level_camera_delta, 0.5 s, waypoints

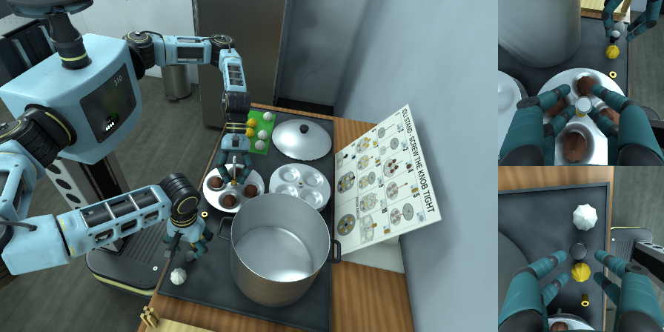R -117 691 345, 0 100 0, -96 0 27, 38, tips 19 -27 131, 19 27 131, -19 27 131, -19 -27 131. L -10 654 543, -1 76 -65, -100 0 1, 28, tips 19 22 131, 19 -22 131, -19 -14 134, -19 15 133. Base. Camera 1556, 4 74 67, 100 -5 0

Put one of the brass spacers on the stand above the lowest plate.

R500500500500500500501t500500500i500500500m500501500r500499499 L500509500500500500500t500500500i500501499m500503499r500497499 B500500500
